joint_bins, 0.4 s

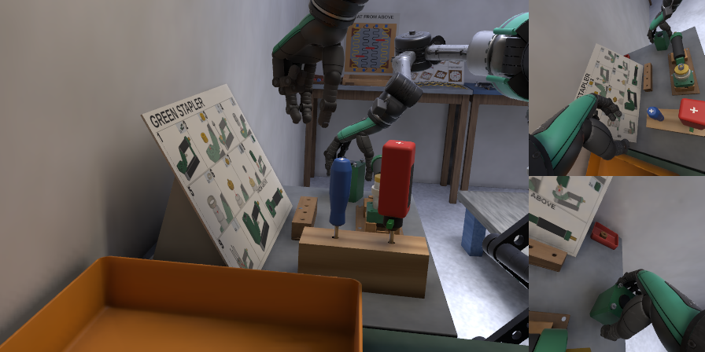R joints 101 61 -105 130 -134 92 -70, 452 -223 863, 0 0 -100, 80 -61 0, 76, tips 15 1 124, 22 92 126, 4 93 126, -13 93 121, -27 93 108. L joints -60 146 76 52 130 -77 -57, 643 210 1069, 4 9 -99, -32 95 8, 43, tips 15 -18 124, 24 -76 126, 7 -76 125, -10 -40 66, -22 -39 60. Torso joints 213. Base. Camera 805 917 1186, -13 -95 -27, -99 13 2

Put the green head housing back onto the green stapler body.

128 128 128 128 127 128 128 187 128 133 128 127 124 128 128 124 128 128 123 128 128 123 129 128 128 128 128 128 128 128 115 128 128 128 128 128 128 128 128 128 128 128 128 128 128 128 128 128 128 128
